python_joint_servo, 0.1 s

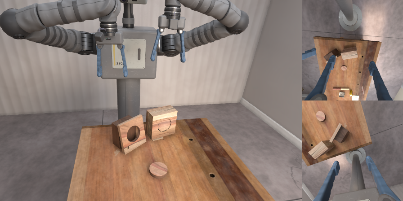R joints 111 32 -78 118 -107 122 -125, 373 -73 266, 2 4 -100, -12 -99 -4, 91. L joints 122 44 -80 120 -104 129 -146, 367 156 327, 10 -3 -99, 2 100 -3, 113. Camera 1138 -24 533, -88 13 -46, 13 99 5
right.servo_j([1.934, 0.551, -1.367, 2.055, -1.859, 2.135, -2.179])
right.gripper.move(0.091)
left.servo_j([2.128, 0.770, -1.390, 2.091, -1.822, 2.246, -2.542])
left.gripper.move(0.113)

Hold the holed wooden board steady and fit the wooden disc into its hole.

right.servo_j([1.894, 0.530, -1.380, 2.000, -1.920, 2.087, -2.051])
right.gripper.move(0.080)
left.servo_j([2.027, 0.768, -1.431, 2.095, -1.950, 2.070, -2.566])
left.gripper.move(0.110)
